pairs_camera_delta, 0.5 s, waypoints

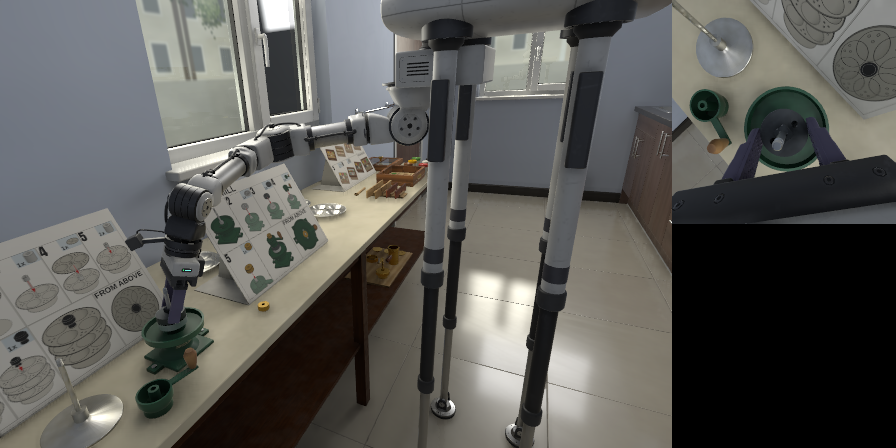R -334 173 754, -24 96 15, -55 -27 79, 55. Base. Camera 515, -6 -93 -36

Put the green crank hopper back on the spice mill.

position x=-1 y=-10 z=-4 rotation rx=+0.0 ry=+0.0 rz=+0.1 grip=+17 | base forward=+0 left=+0 turn_left=+0.0
